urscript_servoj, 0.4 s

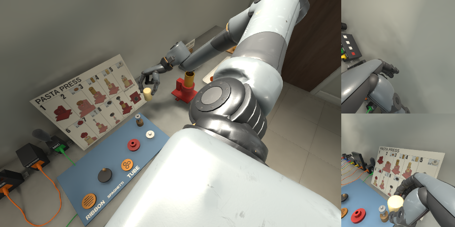R joints 53 109 -102 102 8 43 107, 439 -382 197, -15 62 -77, 97 25 1, 34, tips 16 20 123, 26 70 125, 6 70 124, -13 41 63. L joints -18 51 38 127 -87 47 -93, 475 281 495, 50 -87 4, -82 -45 36, 96, tips 17 13 122, 29 -106 123, 6 -107 125, -18 -107 121. Torso joints 752. Base. Head -56 55. Camera 91 -60 676, 32 -47 -82, -83 -56 0
servoj([0.9197, 1.8952, -1.7778, 1.7886, 0.1378, 0.7426, 1.8681]) # right
rq_move(165) # right
set_thumb([0.016, 0.020, 0.123]) # right
set_index([0.026, 0.070, 0.125]) # right
set_middle([0.006, 0.070, 0.124]) # right
set_ring([-0.013, 0.041, 0.063]) # right
servoj([-0.3112, 0.8922, 0.6637, 2.2227, -1.5250, 0.8235, -1.6272]) # left
rq_move(0) # left
set_thumb([0.017, 0.013, 0.122]) # left
set_index([0.029, -0.106, 0.123]) # left
set_middle([0.006, -0.107, 0.125]) # left
set_ring([-0.018, -0.107, 0.121]) # left
set_torso([0.752])
set_base([0.000, 0.000, 0.0000])
set_head([-0.9784, 0.9640])

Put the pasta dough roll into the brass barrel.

servoj([0.8726, 1.9277, -1.7673, 1.5404, 0.1234, 1.0308, 1.8673]) # right
rq_move(204) # right
set_thumb([0.018, 0.023, 0.123]) # right
set_index([0.026, 0.069, 0.125]) # right
set_middle([0.006, 0.069, 0.124]) # right
set_ring([-0.013, 0.041, 0.062]) # right
set_base([0.000, 0.000, -0.0001])
set_head([-0.9759, 0.9629])
